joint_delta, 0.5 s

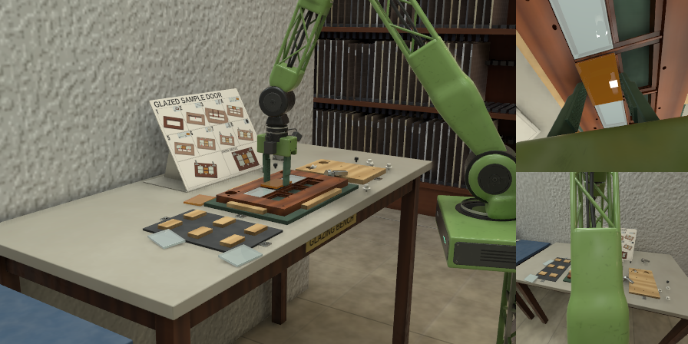R joints 7 30 129 1 21 -74, 647 -68 28, 0 0 -100, -92 40 0, 56. Torso joints 558. Base. Camera 364 1616 497, 19 -95 -25, -98 -20 0

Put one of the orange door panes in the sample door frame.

R500504501500495500494 B500500500
